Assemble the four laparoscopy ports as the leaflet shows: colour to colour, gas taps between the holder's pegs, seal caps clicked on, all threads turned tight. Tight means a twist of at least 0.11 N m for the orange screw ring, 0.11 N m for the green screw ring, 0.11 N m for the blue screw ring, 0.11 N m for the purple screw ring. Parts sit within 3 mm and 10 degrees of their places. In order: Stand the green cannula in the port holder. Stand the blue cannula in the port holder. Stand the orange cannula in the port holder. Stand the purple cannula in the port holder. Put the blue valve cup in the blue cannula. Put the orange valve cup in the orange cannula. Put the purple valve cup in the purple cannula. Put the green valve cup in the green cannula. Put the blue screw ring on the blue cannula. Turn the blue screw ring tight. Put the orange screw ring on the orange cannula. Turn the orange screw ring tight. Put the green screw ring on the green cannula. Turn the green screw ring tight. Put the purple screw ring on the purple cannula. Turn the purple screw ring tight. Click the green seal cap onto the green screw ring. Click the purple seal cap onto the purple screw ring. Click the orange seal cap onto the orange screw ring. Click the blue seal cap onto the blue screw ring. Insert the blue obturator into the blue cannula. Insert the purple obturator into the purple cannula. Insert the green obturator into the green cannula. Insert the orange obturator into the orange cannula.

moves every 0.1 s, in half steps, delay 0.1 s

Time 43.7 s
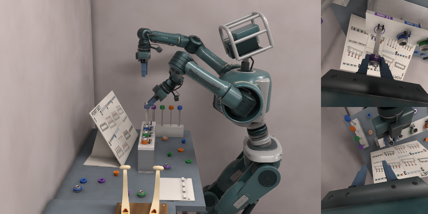C517 R479600712500600500486500401045e545562744 L482638689429570500500500400029e522567621

L500504500
hold
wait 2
L500514500
L500532500
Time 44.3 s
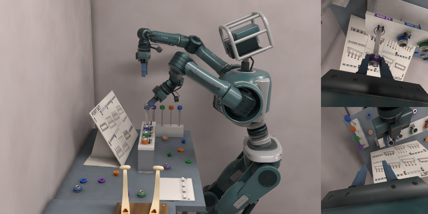C517 R479600712500600500486500401045e545562744 L482639689429571500500500400029e522567622

L500558500
L501574498
L499572497
L499560497
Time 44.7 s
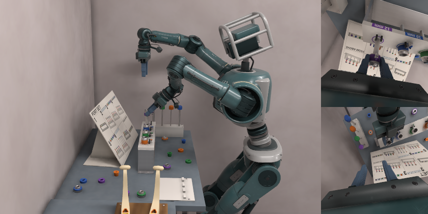C517 R479600712500600500486500401045e545562744 L482650689429571500500500400029e520573624

L499542497
L498528499
L498514499
L499506497498498499513
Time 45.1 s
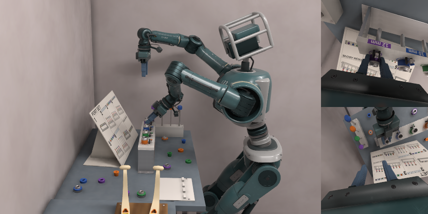C517 R479600712500600500486500401045e545562744 L482660690429571501500500400029e518579627

hold
L499502497500500500500
hold
L500498500
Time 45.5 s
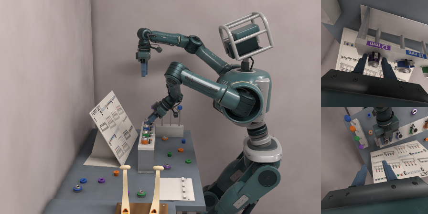C517 R479600712500600500486500401045e545562744 L482660689429571500500500400042e518579627

L499488502
L500472500
L500444494500500496500
L495428481500500489500
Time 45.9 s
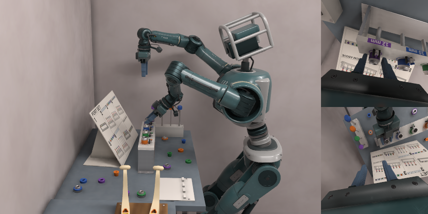C517 R479600712500600500486500401045e545562744 L482658689429571500500500400042e518577626

L480452442501500481500
R501502498500502500494 L467492405500500474497
R504512495502508501500 L459520381500500472500
R511524494500520504500 L458530378501500470500
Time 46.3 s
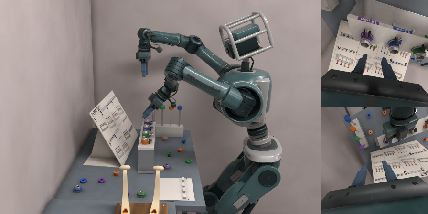C517 R479600712500600500486500401043e545562744 L478648678439579500500500400038e517572611

R521548491503542510500 L457532375501500470500e501520389
R534572485506562513500 L458530378498500471500
R547592480509580514500 L458530378498500471500
R558604480513594516500e522476504 L456532377501500470500
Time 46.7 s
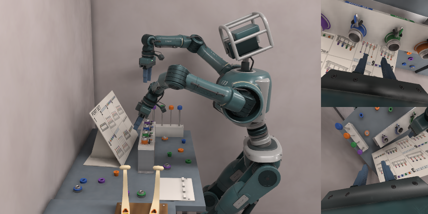C517 R483610710494600503459500409039e548561750 L469655651457590500500500400039e517576587

R568608482516598515500e511470478 L457530380500500472500
R578606482519600512500e498472456 L457528380500500472500
R586602485520600508500e485482440 L457528380498500471500
R591600487520592504500e474500447 L459532381498500471500
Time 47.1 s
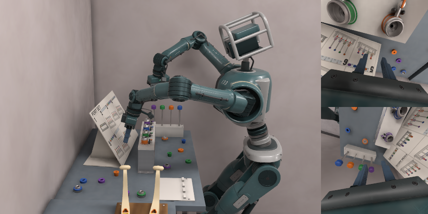C517 R497632706491598520410500457039e551556747 L460662625478598500500500400039e519584571

R598594487512558503500e468530487 L467550403500502474500
R602590487504522501500e472538510 L478566431500502478500
R602588487 L489564468499500487500
R596588486 L496548490
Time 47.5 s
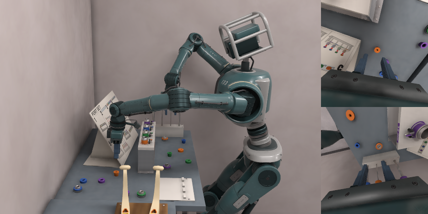C517 R517653703500595531400500499039e545559742 L454672604498600501500501400039e518594569

R573590490 L498526499
R545588494e457562483 L499510502
R520570497e462572504 L499502502
R505546498500502500500e473564513
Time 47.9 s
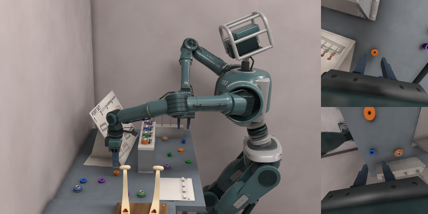C517 R533673701500595531400500499039e538567737 L453679602500600500501500400039e517598571

R498524499e487536512
hold
hold
R500500500
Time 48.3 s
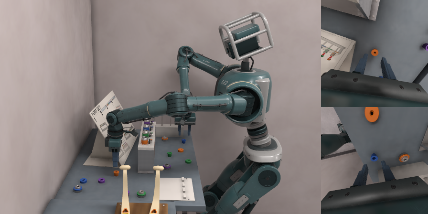C517 R534679701500595531400500500039e534576739 L453679603500600500501500400039e517598571

hold
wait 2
R500514500
R501530503e489532506
R501540503e486552514
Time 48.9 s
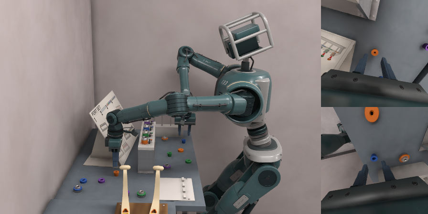C517 R534680701500595531400500500039e534577738 L453679603500600500501500400039e517598571

R500540500e487558516
R500528500e492544514
R500516500e497528514
hold
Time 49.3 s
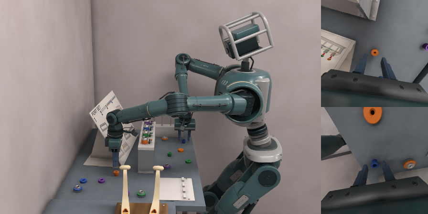C517 R534688701500595531400500500039e531587741 L453679603500600500501500400039e517598571

hold
hold
R500500500500500500475
hold
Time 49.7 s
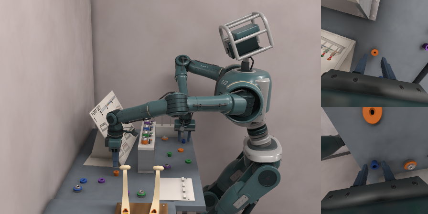C517 R534689701500595531400500500039e531589742 L453679603500600500501500400039e517598571

hold
hold
hold
hold
R501494498
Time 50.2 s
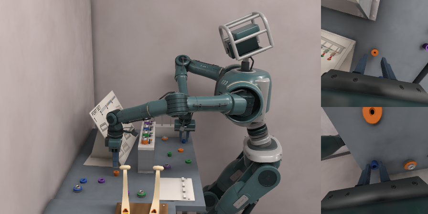C517 R534689701500595531400500500023e531589742 L453679603500600500501500400039e517598571

R501486498
R496470499
R491450496
R474432485
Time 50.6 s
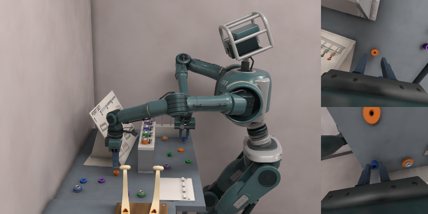C517 R533684701500595531400500500023e532587743 L453679603500600500501500400039e517598571

R449424467
R428420454
R417416448
R414416445
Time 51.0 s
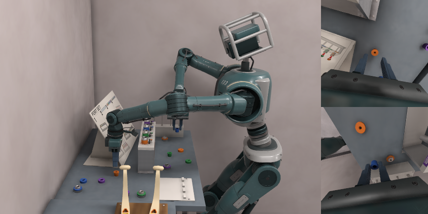C517 R521667693500595531400500500023e534579741 L453679603500600500501500400039e517598571

R413418444
R411416443
R411418443
R411418443
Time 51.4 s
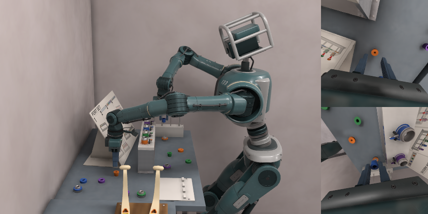C517 R503649681500595531400500500023e533575731 L453679603500600500501500400039e517598571

R413420444
R424448453
R445498465500500500500
R466530482
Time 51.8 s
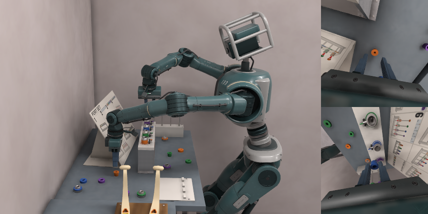C517 R486636669500595531400501500023e531575714 L453679602500600500501500400039e517598571

R485534494
R496522499
R500510500
hold
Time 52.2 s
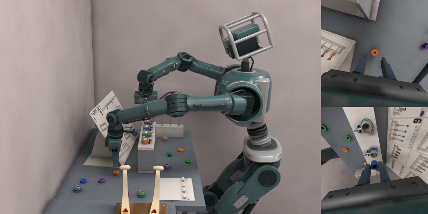C517 R483641668500595531400501500023e530580709 L453679603500600500501500400039e517598571

hold
hold
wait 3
R498518499
R497534497
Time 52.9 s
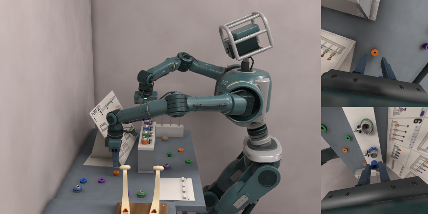C517 R483642668500595531400500500023e530580709 L453679603500600500501500400039e517598571

R499538497
R500528500e499506497
R500520500
R501512498
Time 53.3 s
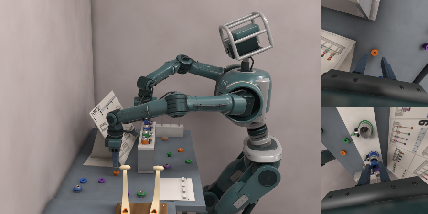C517 R483649668500595531400500500023e529583709 L453679603500600500501500400039e517598571

R500508500
R500506500
hold
hold
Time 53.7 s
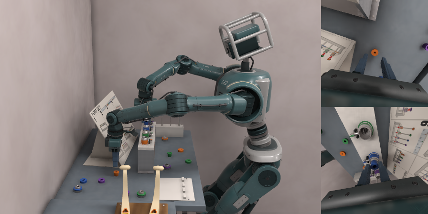C517 R483651668500595531400500500023e529584708 L453679603500600500501500400039e517598571

R500500500
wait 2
R500502500
R500506500
R500514500
R500522500
R501528498
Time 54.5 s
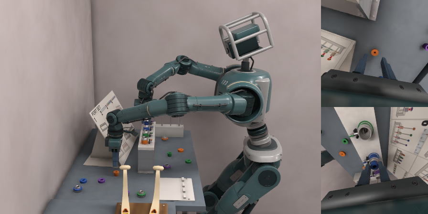C517 R483651668500595531400500500023e528585709 L453679603500600500501500400039e517598571

R501530498
R501532498
R500526500
R500526500
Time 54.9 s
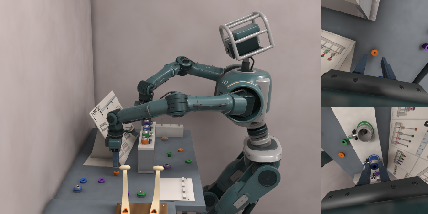C517 R483654668500595532400500500023e528586708 L454679603499600500501500400039e517598571

hold
hold
R500514500
R500506500498498499510
R500504500
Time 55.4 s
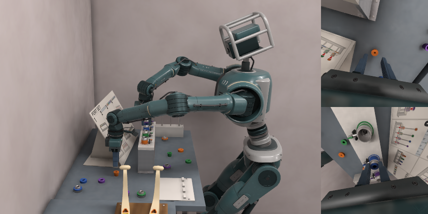C517 R483654668500595532400500500024e528586708 L454679603500600500501500400039e517598571

hold
R500498500
R500496500
R499486508
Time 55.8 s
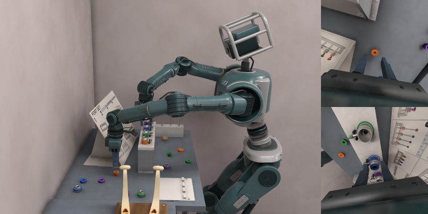C517 R483654668500595531400500499033e528586709 L453679603500600500501500400039e517598571

R500478517500500500481
R500484515
hold
R500500500
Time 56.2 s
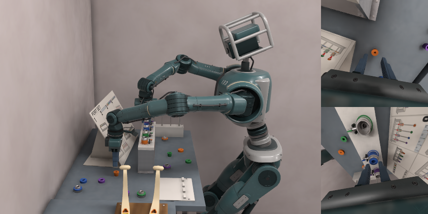C517 R483651670500595531400500499019e528584711 L453679603500600500501500400039e517598571

hold
hold
R500502500
R500516500
R500530500
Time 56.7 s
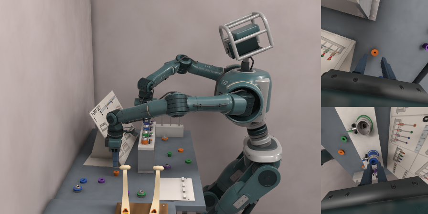C517 R483651670500595531400500499014e528584711 L453679603500600500501500400039e517598571

R500532500
R501540498
R501542498
R501542498499500497500
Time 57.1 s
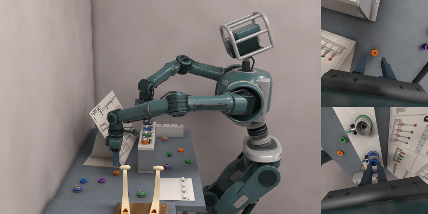C517 R483652670499595531400499500014e528585711 L454679603499600500501500400039e517598571

hold
hold
R500520500 L498520499
R500504500 L500536500
R501500498 L503546499
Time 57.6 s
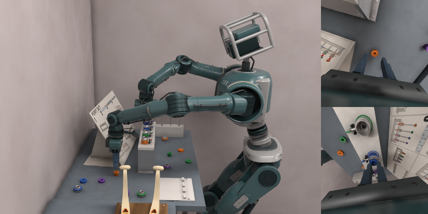C517 R483652670500595531400500500014e528585711 L454681602500600500501500400039e517599571

L502542501
R500500500 L500530500
R500500500 L500518500
hold
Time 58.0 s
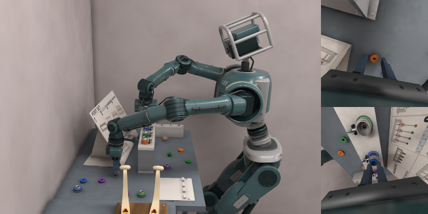C517 R483652670500595531400500500014e528585711 L454689602500600500501500400039e516603572

L500502500
hold
hold
L500500500500502500475
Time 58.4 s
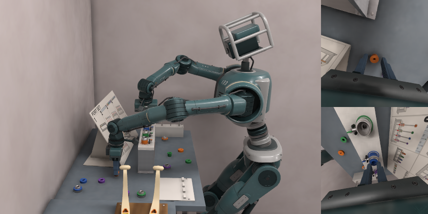C517 R483652670500595531400500500014e528584711 L454689602500600500501500400039e516604572

hold
hold
hold
hold
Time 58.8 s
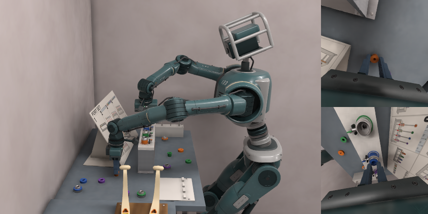C517 R483652670500595531400500500014e528584711 L454689602500600500500500400024e516604572

hold
R500498500500500500531
R500490500
R502476501498500499500
R516456504494500500500
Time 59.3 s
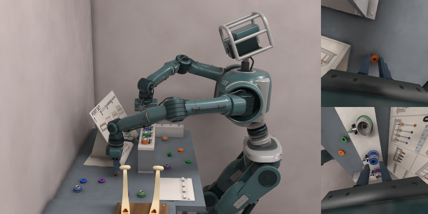C517 R483651670500595531400500500033e528584711 L454689602500600500500500400024e516604572

R537442510489500500500
R570446519485500500500 L502492501
R600460529483500500500e532444599 L502480501
R618466534483500500500 L503458503
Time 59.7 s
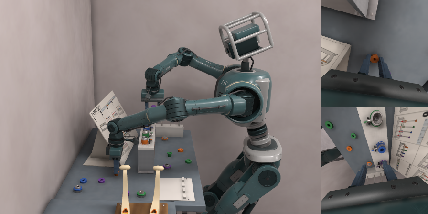C517 R494640673500597522400500499045e531576722 L454688603500600500500500400024e516603572

R625466537481502499500 L510438506
R625468537481502499500 L529418520
R622472535481500499500 L545406533e520436478
R600492529486500499500 L558400543499500497500e525432480
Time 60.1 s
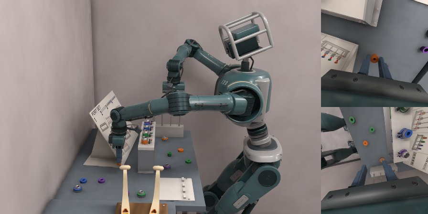C517 R520633681499600509400499500045e541567744 L458674606499600500500500400024e518596568

R577514522488500497500 L565396547e526436484
R543526511491500496500 L567396548
R516524502494500498500 L567394548
R504516500 L565394547
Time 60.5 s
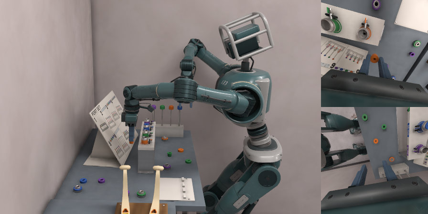C517 R534636685500600500400500500045e548567757 L472651616499600500500500400024e524583565

L560410545
R500502500 L546458536e509474506
L532512523e500492504
L515532510
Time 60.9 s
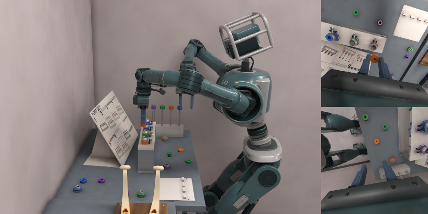C517 R534637685500600500400500500045e548568757 L483637624499600500500500400024e527574564

L505524504
L499512502
L498506499
hold
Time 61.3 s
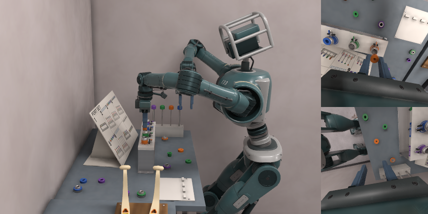C517 R534637684500600500400500500045e548568757 L484642625500600500500500400024e527575565

hold
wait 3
L500520500
L502538501
L502540501
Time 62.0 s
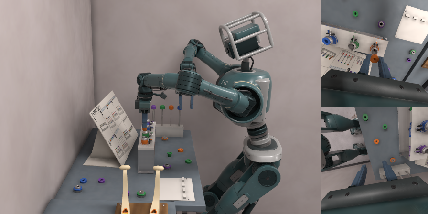C517 R534637684500600500400500500045e548568757 L484643625500600500500500400024e526576564

L500530500
L500524500
L500522500
L500524500
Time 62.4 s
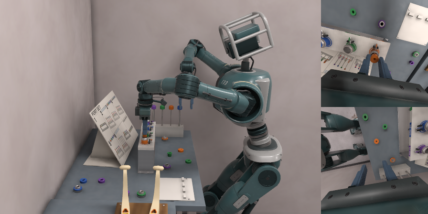C517 R534637684500600500400500500045e548568757 L484651625500600500500500400024e525579564

L500524500
L500522500
L500520500
L500520500
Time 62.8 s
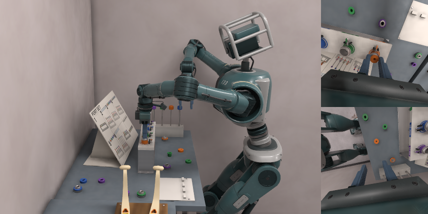C517 R534637684500600500400500500045e548568757 L484655625500600500500500400024e524580565

L498524499e496504505
Le496504505
hold
hold
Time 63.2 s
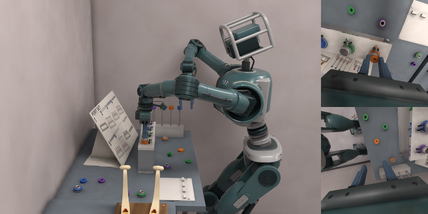C517 R534637684500600500400500500045e548568757 L484655625499600500500500400024e524580565

L500514500
L500506500501500498510
L500504500
hold
hold
